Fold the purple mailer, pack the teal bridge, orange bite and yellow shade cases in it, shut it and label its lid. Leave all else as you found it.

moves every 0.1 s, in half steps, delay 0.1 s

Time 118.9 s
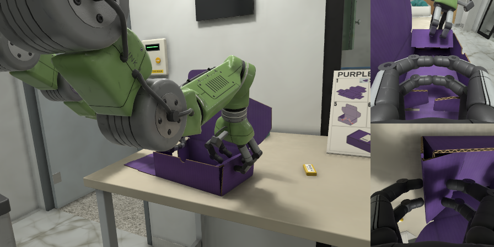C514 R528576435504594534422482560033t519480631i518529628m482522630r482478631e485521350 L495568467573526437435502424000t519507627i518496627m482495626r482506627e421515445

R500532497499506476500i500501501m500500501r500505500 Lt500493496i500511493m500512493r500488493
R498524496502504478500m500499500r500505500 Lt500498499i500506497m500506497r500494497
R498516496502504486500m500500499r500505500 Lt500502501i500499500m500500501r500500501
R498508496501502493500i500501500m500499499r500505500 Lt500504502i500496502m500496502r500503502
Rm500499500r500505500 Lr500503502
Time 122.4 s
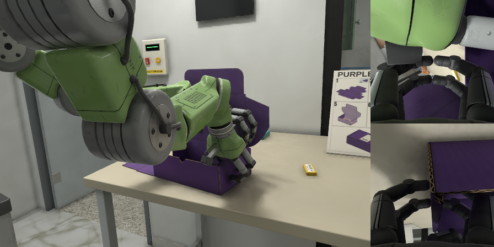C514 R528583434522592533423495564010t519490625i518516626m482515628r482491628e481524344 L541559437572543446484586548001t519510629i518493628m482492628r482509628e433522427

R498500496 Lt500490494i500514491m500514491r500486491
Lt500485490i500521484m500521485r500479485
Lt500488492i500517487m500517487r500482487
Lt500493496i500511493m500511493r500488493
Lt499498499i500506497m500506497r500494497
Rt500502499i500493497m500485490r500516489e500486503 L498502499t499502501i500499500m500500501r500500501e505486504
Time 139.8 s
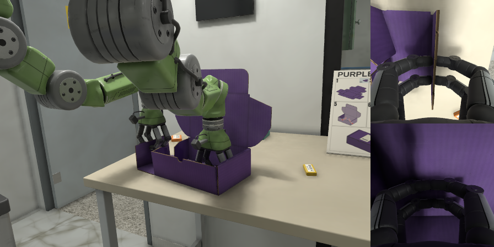C514 R517591454500600501424499565000t518493627i518503627m482505628r482494627e494514382 L470580493500600500425500566000t519509628i518494627m482494626r482509627e423519432

Lt500494496i500510494r500488493
Lt500493496i500511493m500510494
Lm500511494r500487493
Lt500492495i500512492m500512493r500486492
Li500513492r500486491
Li500514491m500513492r500485490
L502502501t500491494m500514491
L504488498i500515490r500484489
L508470496
L513454490t499490493i500516489m500515490r500483488
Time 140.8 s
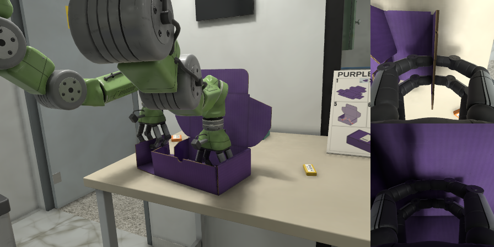C514 R517591454500600501424499565000t518493627i518503627m482505628r482494627e494514382 L470577492500600500425500566000t519509628i518494627m482494627r482509627e423518432

L521448484
L532448475500500503500
L542452465502500504500e516486493
L550462459503500505500e522490492
L556474455503500505500
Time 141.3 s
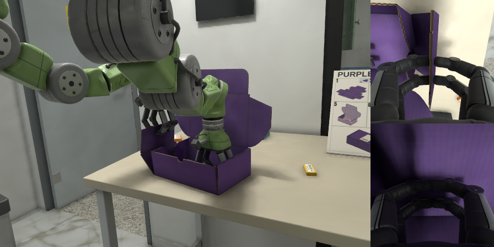C514 R517591454500600501424499565000t518493627i518503627m482505628r482494627e494514382 L477564486498600503425497566000t518509627i518494627m482493627r482509627e426515430

L557486454502500504500
L552496457500500503500
L537504471
L516510490t501492496i500513492m500513492r500487493
L486512517495500496500t500497499i500505498m500505498r500495498
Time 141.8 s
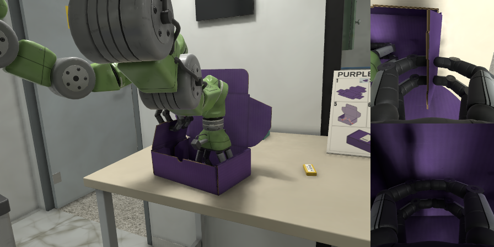C514 R517591454500600501424499565000t518493627i518503627m482505628r482494627e494514382 L488559476494600506425492566000t518509627i518493627m482493627r482509626e432512428

L459512539492500494500t500501500i500500501m500500501r500500501
L448518550488500490500t500502500i500499500m500499500r500501500
L445524553486500486500i500498500m500498500r500501500
L449526548486500486500t500503500i500498499m500498499r500502499
L457520542488500487500t500506500i500492500m500492500r500506500
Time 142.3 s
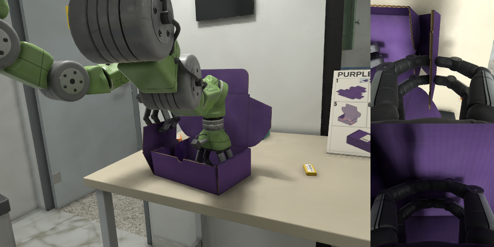C514 R517591454500600501424499565000t518493627i518503627m482505628r482494627e494514382 L477563486503600497425504566003t518511627i518492628m482492628r482510627e426513431

L465482536487500484500t500509502i500488502m500489502r500510502
L466448531484500482500i500489502m500489502r500509503
L445464535483500483500t500505502i500492502m500492502
L426504542484500484500t500503502r500503502
L434546538488500487500m500498501r500502501
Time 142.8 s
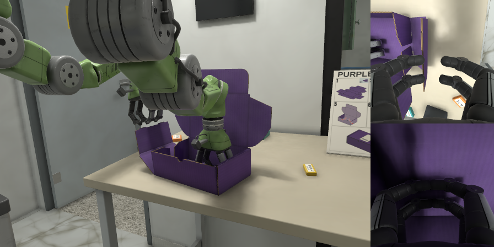C514 R517591454500600501424499565000t518493627i518503627m482505628r482494627e494514382 L464558495519597483428525564025t518521629i518480630m482480630r482520629e420510437

L454574527491500489500
L478592513495500493500
L497592503
L503560500
L503522500
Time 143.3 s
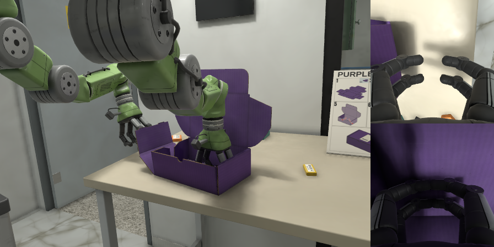C514 R517591454500600501424499565000t518493627i518503627m482505628r482494627e494514382 L455578500526594477430535562027t518522631i518479630m482478630r482522630e416516442

hold
hold
L505512497t501502500i500497500m500498500r500502500
L511518493t501504500i500495500m500496500r500504500
L525504479m500496500
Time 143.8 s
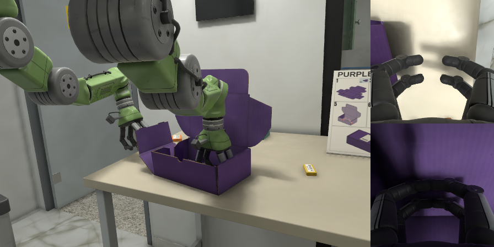C514 R517591454500600501424499565000t518493627i518503627m482505628r482494627e494514382 L456580499525594478430534563029t518523631i518477630m482478631r482522630e416517441

L542484465e508506478
L552474457e509506474
L553468456e509502476
L549466457
L546464460i500500501
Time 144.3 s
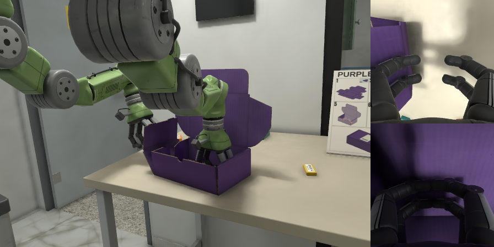C514 R517591454500600501424499565000t518493627i518503627m482505628r482494627e494514382 L467574489525594478430533563036t519526631i518474630m482474631r482526630e417518435

L542468465499502502500
L540474468500502503500
L539484470503500505500
L537492471505500507500
L533502473507500504500i500499500
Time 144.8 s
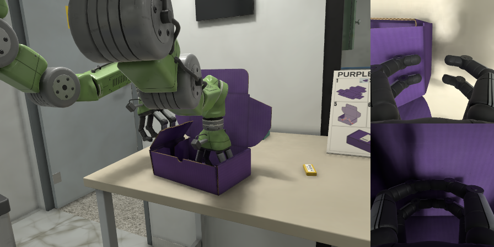C514 R517591454500600501424499565000t518493627i518503627m482505628r482494627e494514382 L478567480522596481429530564035t519526631i518475631m482474631r482526630e420517430

L528510479510500501500
L523518485511500496500
L516522490511500493500
L508528494510500488500
L503532500512500486500i500496502
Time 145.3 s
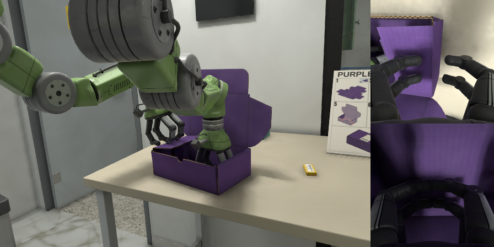C514 R517591454500600501424499565000t518493627i518503627m482505628r482494627e494514382 L484570475525596489430525566033t519526631i518477629m482474631r482526630e419519425

L502536501515500489500i500495503
L502536501519498493500t500497500i500497503m500503500r500498500
L502534501523496498500t500495500i500499501m500505500r500495500
L500534500526496501500t500495500i500500501
L501530498526496501500t500496500m500505500r500495500
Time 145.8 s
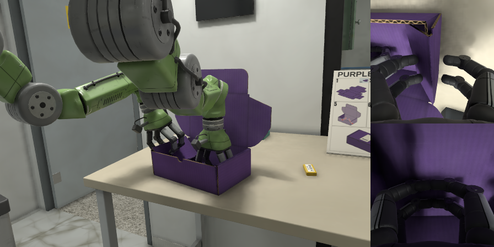C514 R517591454500600501424499565000t518493627i518503627m482505628r482494627e494514382 L484578475532595505430520569036t519523631i518471631m482477631r482523630e413524417

L501528498524494502500m500501500r500495500
L500528497522494502500m500500499r500495500
L498524499519494503500t500498500m500499500r500495500
L497518500512496502500m500501500r500495500
Lt500498500i500501500m500500501r500495500
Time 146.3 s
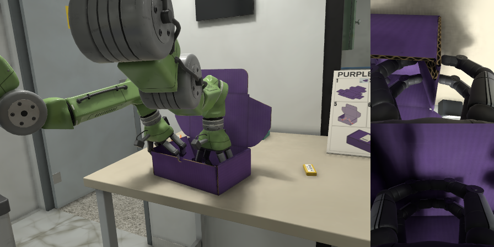C514 R517591454500600501424499565000t518493627i518503627m482505628r482494627e494514382 L485583475530592525427505568033t519519631i518470631m482476630r482516630e408527410

L497506503t500498500i500501500m500501500r500501500
Lt500498500i500501500r500501500
Lm500501500
R498528490 Lt500498500i500501500
R498504490
R496474489
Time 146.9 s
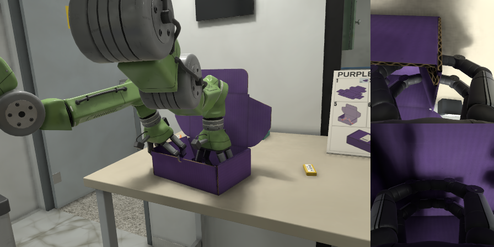C514 R517591454500600501424499565000t518493627i518503628m482505628r482494628e494514382 L484584475530592526427505568031t519516631i518469631m482475631r482516631e407527409

R496434492500500503500t500513492i500480485r500521485 Lt500499500
R495402493508498506500t500514491i500479484m500478483r500522484 Lt500498497i500510497m500510496r500491496
R494398492525494521500 Lt499491493i500520491m500520490r500482489
R495436493525494521500 Lt499486490i500527486m500527484r500476483
R500478494 Lt500488492i500522488m500523486r500478485
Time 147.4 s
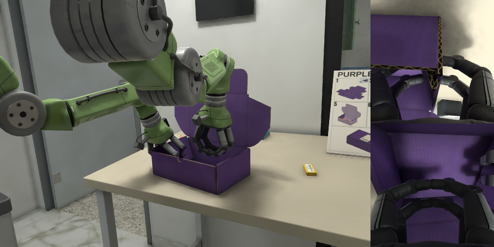C514 R516572453490599511423485563000t518493629i518503629m482505629r482495629e493511375 L484584475530592525427505568021t518513628i518476629m482480629r482512628e407527409

Lt500492497i500514494m500519489r500482490
Rt500513491i500480484m500478484r500521484 Lt500496500i500510496r500486493
R498492499503500503500t500509494i500485489m500484489r500516489 L498498499
R497472497515498510500t500505497i500491494m500490494r500510494 L495496496t500499500i500507497m500514491r500489495
R494458498526496519500t500500499i500497498m500496497r500504498 L494494495t500501501i500504499m500512493r500492497
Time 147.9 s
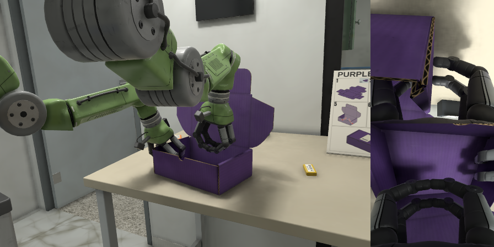C514 R516570453486598515423480561000t518493629i518503629m482505629r482495629e493511373 L484584475529592526427504568008t518507626i518483627m482484629r482507626e407527409

R488456505530494523500t500497501i500502500m500500499r500499500 Lr500492496
R482462516530494523500t500498500m500500499 L497498497t500499500i500506497m500514491r500489494
R478466520530494523500 Lt501500500i500503498m500511492r500492495
R477470525529494524500t500504497i500495496m500494496r500506496 Lr500492496
R474478531529494524500t500510493i500485489m500485489r500515489 Lm500512492r500491495
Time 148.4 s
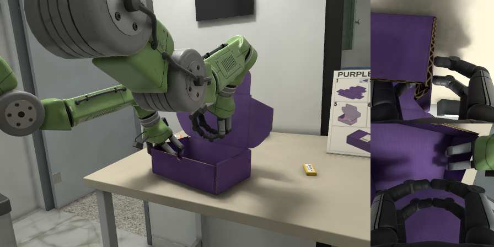C514 R511559457466585540428449547000t518490629i518505629m482507629r482493629e493512366 L484584475529592526427504568009t519509626i518483627m482484629r482507627e406527409

R472488534530494523500t500514490i500480484m500479483r500521483 Lt500499500i500504498m500513492r500490495
R468492535532494524500t500510493i500484488m500483487r500517487 Lt499500500i500502499m500511493r500492496
R464494540533492525500t500506497i500490493m500488492r500512492
R454500558540490531500t501501499i500496497m500495497r500505497 Lm500511492
R443506575540492531500t501497502i500502502m500502501r500498501
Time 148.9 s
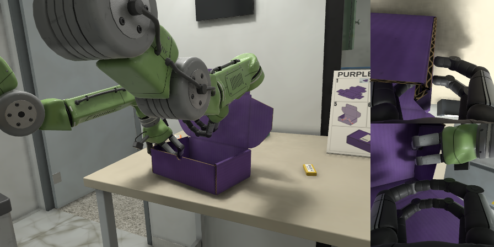C514 R501555469445560558441423523000t518492628i518503627m482505628r482495628e495515366 L483584475529592526427504568010t518509626i518483627m482484629r482508627e406527409

R442516582526496519500t500497502i500503502m500502501r500497501
R441522576t500498501
R445520559t500503498i500496497m500495497r500505497
R456516536t500510494i500486490m500486490r500515490 Lt501498500i500504498m500513491r500490495
R477508515t500515490i500479483m500480484r500521484 Lt501498499i500506497m500514490r500489494
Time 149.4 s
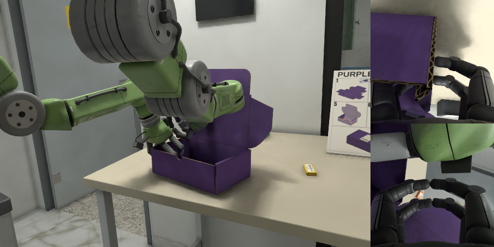C514 R487559488437543564450414509000t518490628i518504628m482506628r482493628e496517378 L484584475529592526427504568010t518509626i518483627m482484628r482508627e406527409

Rt500510493i500485489m500484488r500516488 Lt500500501i500502499m500511492r500492497
Rt500505497i500490494m500490494r500510494 Lr500492496
R498498499t500501500i500496498m500496498r500504498
Rt500496502i500502502m500502502r500497502
Ri500503501m500503501
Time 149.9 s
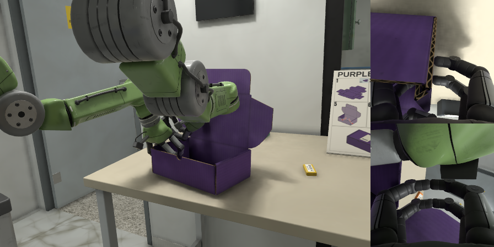C514 R485560489437543564450414509000t518491628i518503628m482506628r482494627e495517379 L484584475529592526427504568010t518509627i518483627m482484628r482507627e406527409

Ri500503501r500497501 L497496497t500500499
Rt500502499i500498498m500498498r500502498 L495494496
Rt500509495i500488492m500488492r500512492 Li499502499
Rt500514491i500480485m500480485r500520485 Li499502499r499492496
Ri500482487m500482487r500518487 Lr499492496
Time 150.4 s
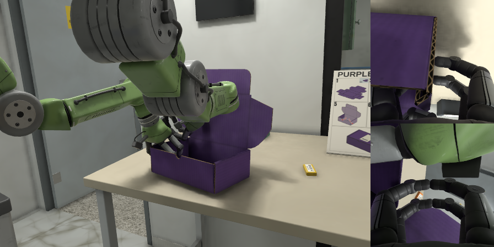C514 R485560489437544564450414509000t518492628i518503627m482506627r482494627e495517379 L483583475529592526427504568010t518509627i518483627m482484628r482508627e406527408

R498498499t500507496i500488492m500487492r500513492 Lm499511491r499492496
R498502499t500502499i500494497m500493497r500507497 Lt500501501i499500500m499510492r499494497
R498510499t500498501i500500501m500500501r500500501 Li499498501m499509493r499495498
R500518497t500496502i500503502m500502502r500498502 L500500497t500502501i499497501m499508494r499496498
R498524496t500496501i500503501r500498501 L500504500t500502501i500501499m499506496r499496498
R498530496 L500508500t500500499i500501499m500504499r500494496
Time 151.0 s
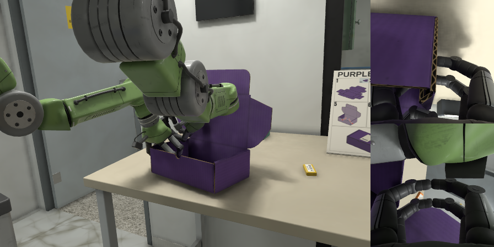C514 R485561490437544565450414509000t518493628i518506629m482507629r482493629e496517380 L483584474529592526427504568013t518511628i518482628m482485627r482509628e406527408

R498532499 L500510500t500501499i500499500m500501500r500496497
R498540499t500494503m500499500r500501500 L500514500t500502501i500495502m500498502r500499499
R497546497m500498500r500502500 L501518498t500502501i500497501m500499501r500497499
R497546497r500503500 L501518498t501500500i500500499m500501500r500496498
Rm500498500 Lt500498498i500504498m500504498r500493496
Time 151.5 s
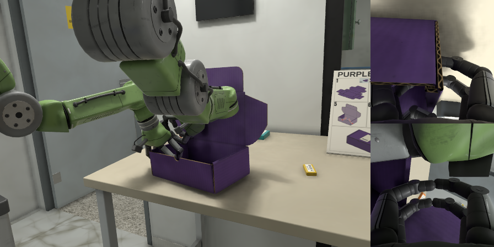C514 R485564490438545565449415510000t518498624i518510630m482507629r482492629e496517381 L483586474530592526427505568018t518513628i518479628m482485627r482510628e406527409

Lt500497498i500505498m500505497r500492496
R495538496502498504500t500492505i500491497m500494498r500506498 Lt500496498i500505498m500505497r500491495
Rt500496502i500484492m500488493r500512493 Li500504499m500505498r500490495
Rt500499501i500480489m500484490r500516490 Lt500493499i500508498m500510497r500485494
R503504505500500500500t500499501i500479489 L502504504
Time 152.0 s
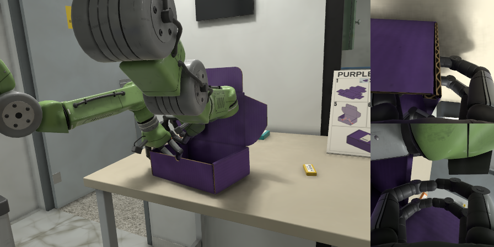C514 R486564490439546565449415512000t518500624i518511630m482506630r482494630e496517381 L483587475530592526427505568008t519510626i518486625m482487626r482509627e406528409

Rt500499501 Li500505499m500511496
R500506506t500502499i500480489 Lt500495498m500513494
Rt500504498m500484490 Li500506497r500487492
Rr500516490 L500506497t500496497m500513493
R497512497503498503500t500505497
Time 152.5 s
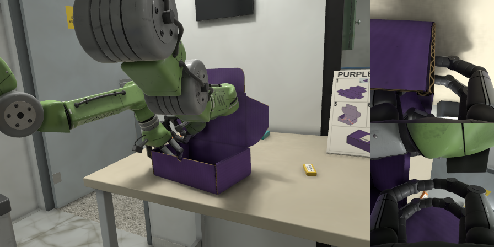C514 R486563490440547564448416513000t518496627i518507631m482505630r482494630e496516381 L483586475530592526427505568005t519508628i518486626m482486628r482507628e406528409

R492530494506496505500i500482488 L501510496
R491546489509496508500t500506497i500481488 L504514493
R489550488m500483489r500517489 L504516493
Rt500504497r500518489 Li500505498m500511494
Rt500502498i500481490m500486492r500514492 Li500504498
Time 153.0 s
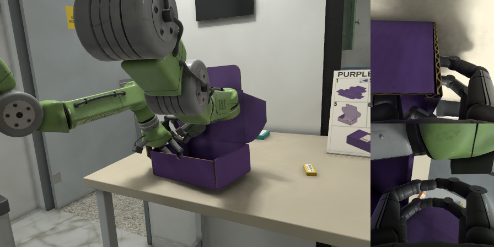C514 R486564490438544566449414509000t518500627i518510632m482505630r482495630e497517382 L483586475530591527427505568005t518509627i518487626m482488627r482509628e406527409

Rt500500499i500483492m500489494r500511494
R488542490t500498501i500486494m500492496r500508496 L502512494t500496498i500503499m500508496r500489495
R489522488t500497501i500486494m500493496r500507496 L502500494t500499500i500501500m500503499r500496499
R490498487t500496501i500487494m500494497r500506496 L502486494t500501500i500499500m500499500r500500501
R492476488t501498500i500486493m500492496r500508495 L504484495r500501500
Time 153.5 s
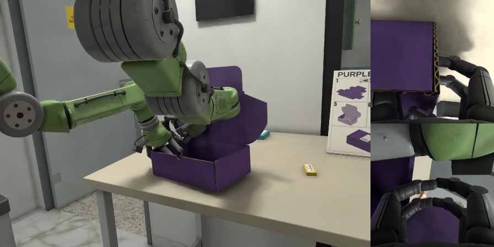C514 R486564490438545564449415510000t518500628i518510633m482505631r482494631e496517381 L483586475530592526427505568006t518509628i518487626m482487628r482509629e406528409

R499458486t500502499i500485492m500490494r500511494 Lt500502499i500498499m500498499r500502499
R528456466t500496502i500496497m500499499r500502499 Lt500502500i500497500m500498500r500502499
R559470440500500500500t500480508i500515504m500517506r500483505 Lt500508501i500493501m500494500r500508500
R573482428489502491500t500470509i500529506m500531508r500469507 Lt500508502i500493503m500493502r500509501
R576486428480506483500t500473507i500530506m500530507r500469507 Lt500508502i500494504m500495502
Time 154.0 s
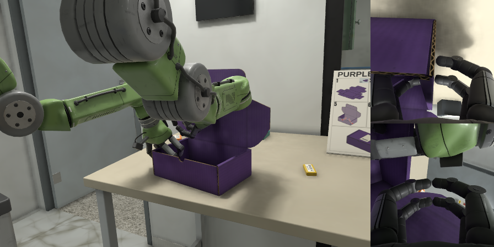C514 R494556480438545564449415511010t518486634i518512634m482512634r482488634e496518374 L483584474530592526427505568016t518515628i518482626m482483628r482514629e406527409

R575490430475506479500t500483502 Li500498503m500498502r500505501
R572496427477506478500 L498494499t500503501m500499501r500503501
R571500424475508477500r500497500 L497456497495500503500t500507501i500495501m500494501r500508501
R571502424474508478500 L493414496489500507500t500512502i500489503m500488502r500513502
R571502424474508478500 L489398504485500508500t500514507i500484509m500484509r500517509
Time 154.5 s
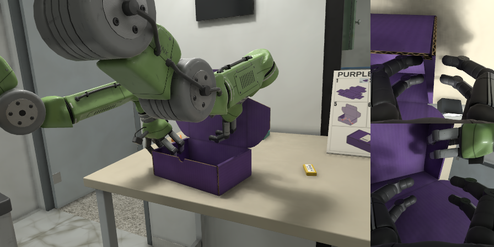C514 R514555461454568556436430532058t518463638i518537638m482537639r482462639e496516365 L483578474528593523427505568031t518524631i518477630m482477630r482523630e407526409

R571504424474506478500 L482404516484500510500t500511507m500487508
R570504426472506477500 L464432543487502510500r500507506
R572502427472508477500 L446462570487502510500
R570502426472508477500t500499501 L438478584485500511500
R570502426474508478500 L436486585487500510500
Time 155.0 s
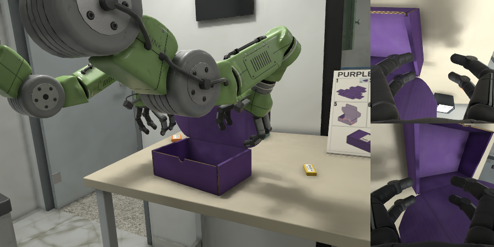C514 R534556440472587541427453550059t518463638i518538638m482538639r482462639e497513361 L474560485521597511427508568059t519537638i518462639m482462639r482538639e414520418

R570504426474508478500 L436488585487500510500
R571504424474508475500 L442488579488500508500t500501500
R570502423474508475500 L464490549493500505500
R565502429474508478500
R543500452483506486500
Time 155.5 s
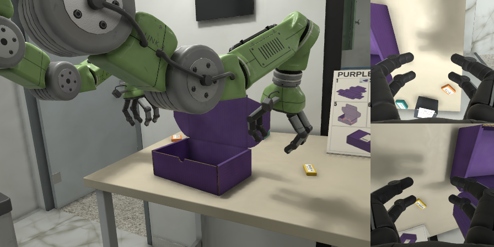C514 R553557420494598521424482563060t518462639i518538638m482538639r482462639e498511359 L461557503515599500427511567060t519538638i518462639m482462639r482538639e418513435

L500498494502500501500
R502500494
hold
hold
hold
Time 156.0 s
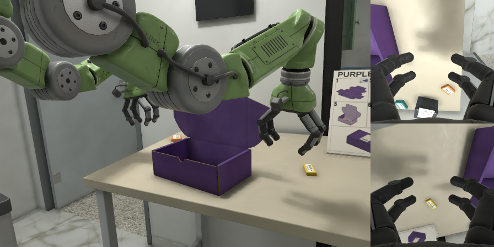C514 R557558416498599516425488565060t518462639i518538638m482538639r482462639e499511359 L461557503514599501426510567060t519538638i518462639m482462639r482538639e418513435

hold
R500500497
hold
L498500499
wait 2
Lt500502502i500498501m500498501r500502501
Lt500511506i500490505m500490505r500510505
Lt500523509i500480508m500480508r500520508
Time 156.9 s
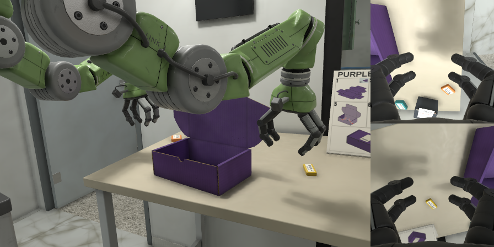C514 R558558416498599516425488565060t518462639i518538638m482538639r482462639e499511359 L461557503514599501426510567062t519539639i518461639m482461639r482539639e418513435

Lt500530506i500474507m500474507r500526507
Lt500521503i500477504m500477504r500523504
Li500483500m500483500r500517500
Lt500506499
hold
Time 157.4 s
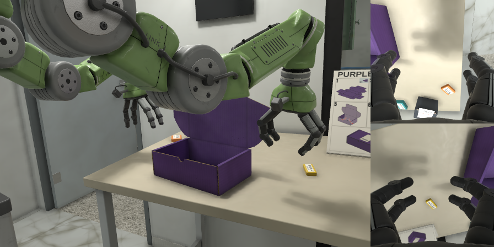C514 R558558416498599516425488565060t518462639i518538638m482538639r482462639e499511359 L461557503514599501426510567126t519570647i518428647m482428647r482572647e418513435

hold
Rt500499500i500502501m500502500r500499500 Lt500501500
Rt500491505i500509505m500509505r500491505
Rt500478508i500517508m500517508r500483508
Rt500471507i500530507m500531507r500470507
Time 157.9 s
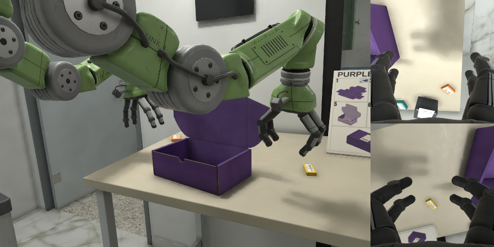C514 R558558416498599516425488565070t518457642i518543641m482543641r482457642e499511359 L461557503514599501426510567126t519574646i518426647m482427646r482573647e418513435

Rt500475503i500528503m500528503r500473503
hold
Rt500493499
Rt500497499i500502500r500498500
hold
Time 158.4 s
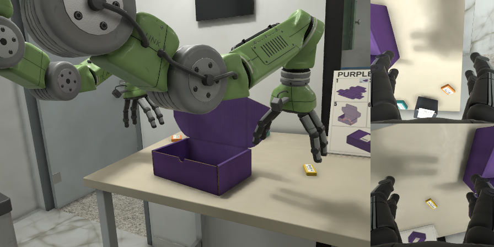C514 R558558416498599516425488565126t518427647i518574646m482574646r482426646e499511359 L461557503514599501426510567126t519574646i518426647m482427646r482573647e418513435

R501500498t500503500i500497500m500497500r500502500 Lt500498500i500502500m500502500r500498500
R525500505503492497500t500513500i500491500m500492500r500508500 Lt500492500i500507500m500508500r500493500
R555502512506484492500t500513500i500487500m500487500r500512500 Lt500488500i500512500m500513500r500488500
R571502521508480491500t500511500i500488500m500488500r500512500 Lt500489500i500512500m500512500r500488500
R572504526506478490500t500506500i500488500m500488500r500511500 L501498498t500492500i500511500m500512500r500489500
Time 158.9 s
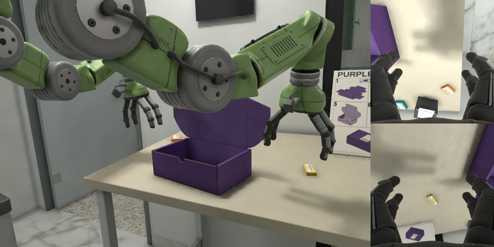C514 R565558418500598519420489559110t518438647i518564647m482564647r482436647e503511361 L461557503515599501426510567113t519564647i518436647m482437647r482564647e418513435

R566502537507478488500t500505500i500488500m500488500r500511500 Lt500494500i500511500m500512500r500489500
R555502549507480488500t500504500i500488500m500488500r500512500 Lt500495500i500511500m500512500r500489500
R541502560509480489500t500505500i500488500m500488500r500512500 Lt500495500i500511500m500512500r500489500
R527500570509478489500t500507500i500488500m500488500r500512500 Lt500493500i500511500m500512500r500489500
R521504575509478486500t500508500i500488500m500488500r500512500 Lt500492500i500510500m500505500r500490500
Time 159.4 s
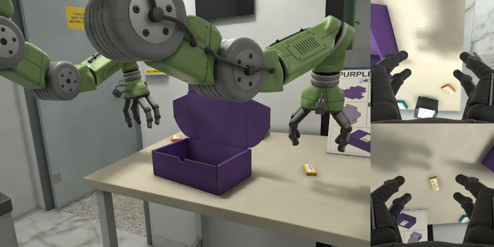C514 R581560431503597525409492541085t518446647i518547646m482547646r482453647e516509370 L461557503514599501426510567087t519555647i518452647m482454647r482548647e418513435

R518510575509480486500t500509500i500488500m500488500r500512500 Lt500491500i500505500m500505500r500495500
R512522570509480489500t500509500i500490500m500490500r500511500 Lt500491500i500504500r500496500
R508534562509480489500t500509500i500495500m500495500r500505500 Lt499500500i500501500m500502500
R503528539506486492500t500509500i500496500m500496500r500505500 Lt500498500i500511499m500510499r500489499
R498510514504494495500t500507500i500499500m500499500r500501500 Lt500497500i500501500m500501500r500499500
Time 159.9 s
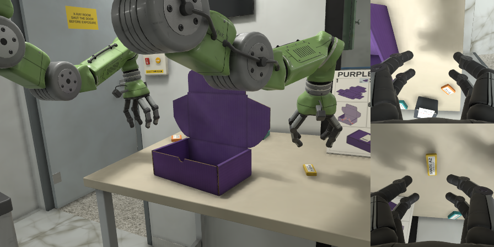C514 R585566450506594532402499522057t518459647i518533647m482533647r482467647e522507379 L461557503514599501426510567070t518545647i518459647m482460647r482540647e418513435

Rt500504500i500492499m500491499r500509499
Rt500501500i500499500m500499500r500501500 Lt500500499i500497500m500497500r500503500
R498498499t500505500 Lt500498500i500498500m500498500r500502500
Rt500508498i500493498m500493498r500507498 Lt500498500
R499506502t500503500i500502500m500502500r500499500
